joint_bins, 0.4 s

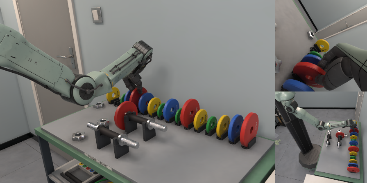R joints -38 41 66 37 -83 -93, 563 535 124, 32 24 -92, -59 81 0, 8, tips 19 42 148, 30 69 150, 6 70 149, -13 50 69. Torso joints 668. Base. Camera 387 -696 554, 13 93 -33, 98 -17 -8

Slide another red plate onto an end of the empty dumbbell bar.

128 128 133 128 125 130 0 128 128 128 128 128 128 128 128 128 128 129 128 128 128 128 128
